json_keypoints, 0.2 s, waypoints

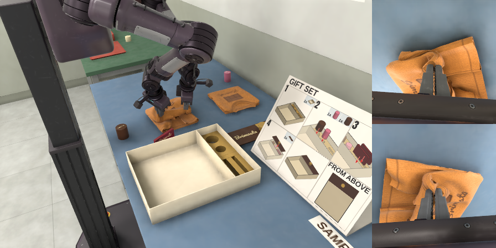R 279 40 58, 16 37 -92, -46 85 26, 4. L 397 33 59, 1 38 -93, -42 -84 -34, 2. Base. Camera 12 -1061 706, 27 80 -54, 92 -38 -9
{"right": {"points": [260.6, -4.3, 167.7, 284.8, 30.0, 54.7, 273.8, 50.1, 60.9]}, "left": {"points": [395.9, -12.2, 170.2, 392.0, 23.6, 55.2, 401.3, 42.1, 62.8]}, "base": [0.0, 0.0, 0.000]}

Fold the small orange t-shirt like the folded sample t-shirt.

{"right": {"points": [260.1, 5.9, 195.6, 284.0, 40.8, 82.7, 273.5, 60.0, 88.7]}, "left": {"points": [395.5, 0.8, 197.8, 392.1, 37.6, 83.2, 400.5, 54.3, 90.1]}, "base": [-0.2, -0.4, 0.000]}
